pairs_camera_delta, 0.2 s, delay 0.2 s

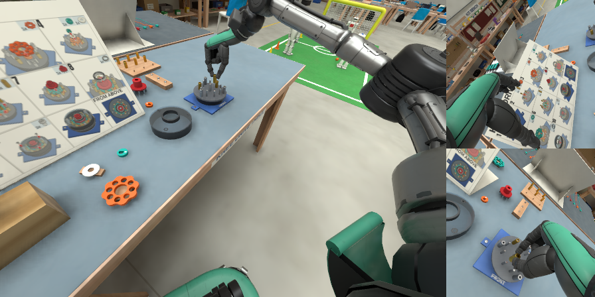R -26 -247 534, -12 65 75, -86 -45 25, 0, tips 15 36 124, 16 58 126, 7 45 63, -10 43 56, -22 41 51. L -413 -131 119, -14 50 85, 7 86 -50, 96, tips 15 12 123, 21 -106 124, 4 -106 125, -13 -107 122, -28 -104 102. Base. Head -26 35. Camera 1168, 12 -65 -75

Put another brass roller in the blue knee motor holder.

R: position x=-1 y=+12 z=+17 rotation rx=-0.1 ry=+0.3 rz=+0.4 grip=-1 thumb thumb_x=+1 thumb_y=+8 thumb_z=-2 index index_x=+1 index_y=-9 index_z=-3 middle middle_x=+0 middle_y=+0 middle_z=+0 ring ring_x=+0 ring_y=+0 ring_z=+0 little little_x=+0 little_y=+0 little_z=+0 | L: position x=+0 y=+0 z=+1 thumb thumb_x=+0 thumb_y=+0 thumb_z=+0 middle middle_x=+0 middle_y=+0 middle_z=+0 | base forward=+0 left=+0 turn_left=+0.0
